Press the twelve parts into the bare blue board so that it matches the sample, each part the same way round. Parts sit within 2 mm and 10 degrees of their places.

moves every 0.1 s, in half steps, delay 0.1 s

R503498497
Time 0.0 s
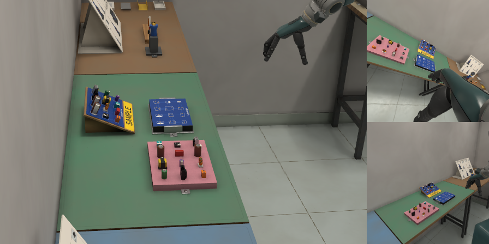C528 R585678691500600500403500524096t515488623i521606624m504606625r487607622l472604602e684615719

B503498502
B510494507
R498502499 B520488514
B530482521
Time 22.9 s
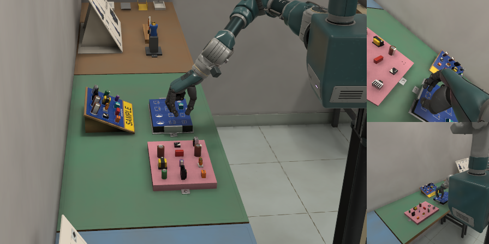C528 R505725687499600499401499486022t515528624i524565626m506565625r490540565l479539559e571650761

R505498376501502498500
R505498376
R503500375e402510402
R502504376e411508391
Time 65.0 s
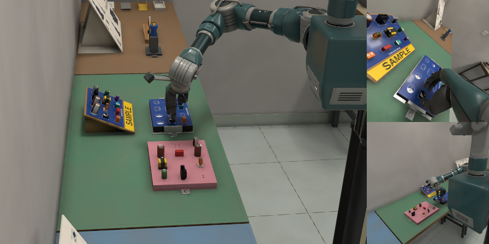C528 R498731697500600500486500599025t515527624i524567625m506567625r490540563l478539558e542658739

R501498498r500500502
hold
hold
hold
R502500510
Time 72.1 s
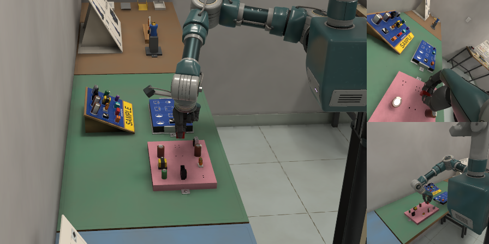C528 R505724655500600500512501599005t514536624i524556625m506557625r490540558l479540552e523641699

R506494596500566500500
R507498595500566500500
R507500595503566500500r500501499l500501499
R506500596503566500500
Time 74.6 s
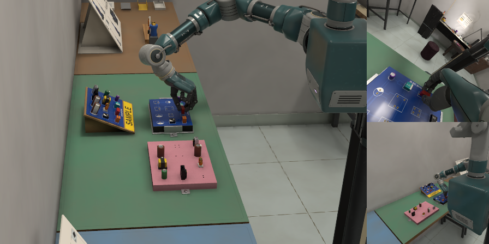C528 R507733711500600500600500508005t515536624i525556626m506557625r490542556l478542551e544649742

R503510500
R503512500
R503514500
R501514498
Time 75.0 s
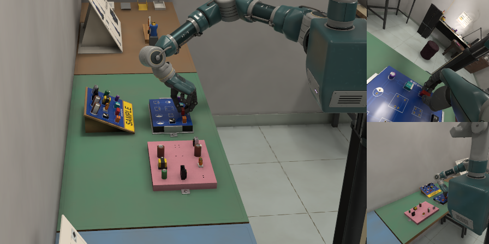C528 R507734711500600500600500507005t515536624i525556626m506557625r490542556l478542551e544649742

R503512497
hold
R504506498
hold
Rt503516494i497491496m500493497r500501500
R504504498t501506498i499497499m500498499
R504502498t500499500i500501500m500501500r500499500
Rt500499500i501502500r500499500
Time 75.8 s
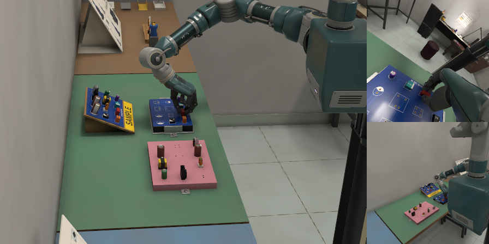C528 R507735711500600500600500507007t515535624i524556626m507557625r490543556l478542551e544650741

R504498498t500499500i500502500m500502500
R504496498t500498500i500502500m500503500
R501494498t500497500i500503500m500504500
R503492497m500502500
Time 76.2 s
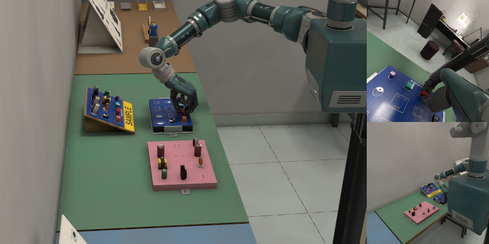C528 R507735711500600500600500507012t515532624i524558626m507560625r490542556l478542551e544650742

R502488494t500499500i500503500m500501500r500500501l500499501
R505478481t500501500i500503500r500498503
R509466461502498501500t500499500i499504500m500503500r500499506l501498505
R515464432t500496500i499505500m500505500r500499504l501499504
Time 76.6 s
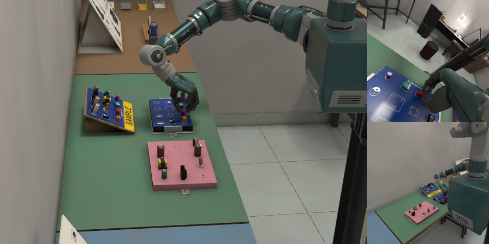C528 R507731709500600500600500507016t515531624i524562626m507561625r490540558l478541552e544649742

R520468407500498500500m500505500r500500503l501499506
R523480391500498500500r500500502e467492459
R524492384500498500500l500499504e461494449
R526500381500498500500r500500502l500500502e459500443
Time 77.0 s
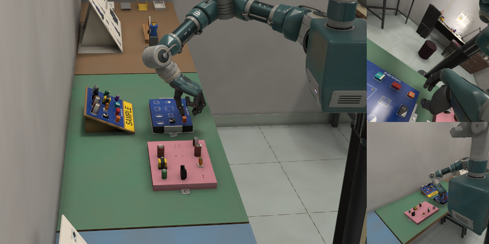C528 R511726688500600501600500509024t514527624i523566626m507567625r490540563l479539558e539646736

R525504386r500500502l500500501e460504438
R522510401500498500500r500500502
R517514423r500500502
R511516452497498500500
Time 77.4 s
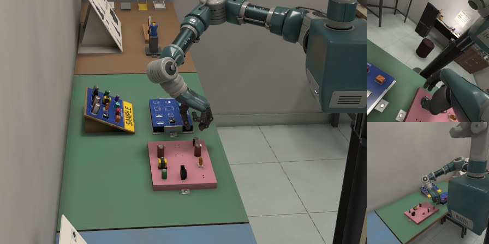C528 R516727666500600501599500511025t514527624i523567626m507567625r490540565l479539559e531646722

R506514477
R505510491
hold
R501502498
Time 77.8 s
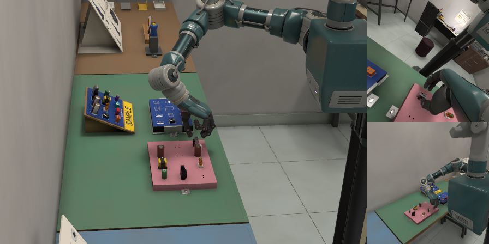C528 R517730661500600500599500512025t514527624i523567626m507567625r490540566l479539559e528649718

hold
hold
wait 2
R500502497
R498506499498500499500
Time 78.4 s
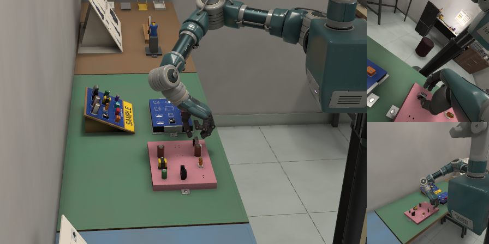C528 R517730661500600500599500512025t514527624i523567626m507567625r490540566l479539559e528649718

R498514499
R500520500
R501520498
R503518497t501502500i500497500m500498500
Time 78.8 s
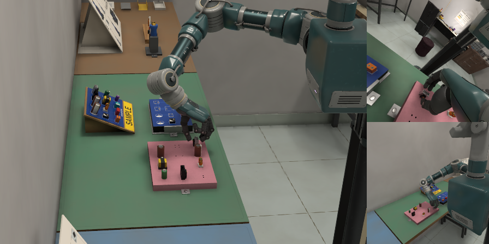C528 R516734661501600499599499512025t514527624i523567626m507567625r490540566l479539559e528651718

R503510497t501504500i500494500m500496500
R503504500t500504500m500496500
R501502498t500504500i500494499m500496500
Rt500504500i500494499m500496500
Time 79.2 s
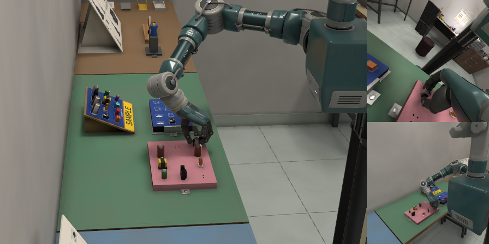C528 R516736661501600499599499512017t515530624i523561626m507563625r490540566l479539559e528652717

Ri500495500m500496500
Rt500499500i500501500m500495500
Rt500504499i499498499m500499499
R501500498t501513496i499494497m499496497r500500498l500500498
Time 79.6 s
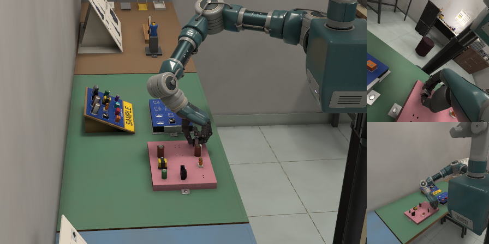C528 R517736661501600499599499512014t515531625i524560626m507560626r490540566l479539559e528652717

Rt502521493i498490496m499493496r500500497
Rt502521492i498489496m499491496l501500497
R503496500t502520493r500500497
R503490500r500500497l501501498
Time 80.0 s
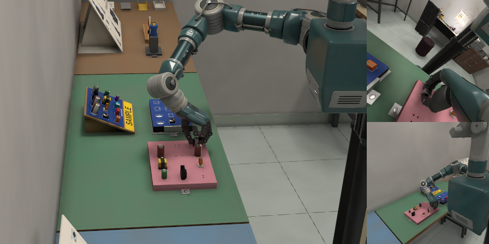C528 R516736661501600499599499512011t515534624i523559625m506560624r491540563l479539557e528652717

R502480501500496500500l500500498
R498466506500490500500r500500497l500500498
R493454518500476500500
R487450531500458500500r499500497l500501498
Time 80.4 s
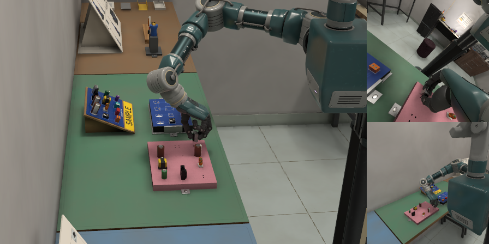C528 R516731662501600499599500517011t515533624i523559625m506560624r491540560l479540554e528650718

R481458544500444500500
R478474552502436501500e505472504
R477486556502430501500r500501499l500501498e505476504
R475492558502428501500e508480512
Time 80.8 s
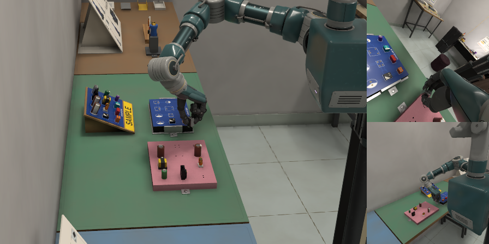C528 R512723671500600499586500551011t515533624i523559625m506560624r490540558l478541553e529644719

R477498556502430501500
R477500556502430501500m500492497r500502499
R477500556503428500500
R477500556502428501500
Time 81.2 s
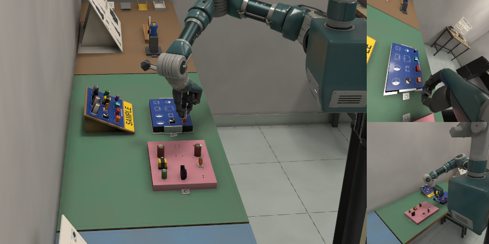C528 R506723685500600499542501591011t515534624i523559625m506560625r490542557l478541551e532640724

R477500556500430500500
R478500557500430500500e540482552
R477500556502428501500e546488557
R476500553500428503500e559516573
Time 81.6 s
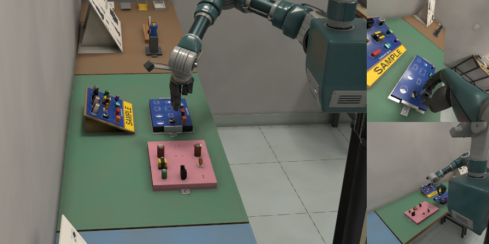C528 R500723698501600499490501600011t515534624i523559625m506560625r490542556l478541551e539637734

R476500553499430502500e573540584
R477500556500430500500e583548582
R477498556502430501500e587534573
R477498556500428503500e592524564
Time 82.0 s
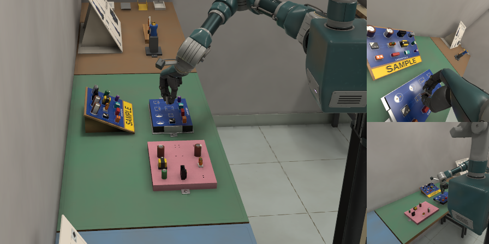C528 R494723711501600500441501581011t515534624i523559625m506560625r490542556l478541551e554642750

R476498553499428502500e595528558
R477500556499430502500
R475504558499430502500
R475512555499428502500
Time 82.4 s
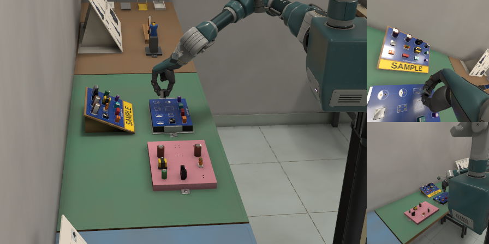C528 R490723721501600501411501546011t515534624i523559625m506560625r490542556l478541551e572648762

R478518552499434502500
R481522544497444503500
R486524532497460503500e507514504
R492522519500478503500
